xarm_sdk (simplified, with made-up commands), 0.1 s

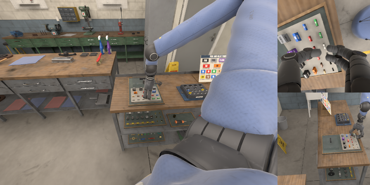R 551 -482 69, 7 -7 -100, -57 82 -10, 12, tips 0 -18 159, 15 17 160, -15 16 160. Base. Head -37 40. Camera 122 -58 611, 61 -46 -65, -61 -80 0
arm.set_servo_cartesian([551.2, -482.3, 68.7, -174.4, 1.4, -144.9])
arm.set_gripper_position(67)
arm.move_thumb(0.0, -18.2, 159.1)
arm.move_index(15.2, 16.6, 160.3)
arm.move_middle(-15.2, 16.0, 159.9)
base.move(0.0, 0.0, 0.0)
head.move(-37.3, 40.1)

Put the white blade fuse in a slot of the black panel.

arm.set_servo_cartesian([554.0, -480.3, 53.9, -174.2, 2.0, -144.4])
arm.move_thumb(0.0, -18.6, 159.0)
arm.move_index(15.2, 17.0, 160.7)
arm.move_middle(-15.2, 15.8, 159.5)
head.move(-37.1, 40.1)
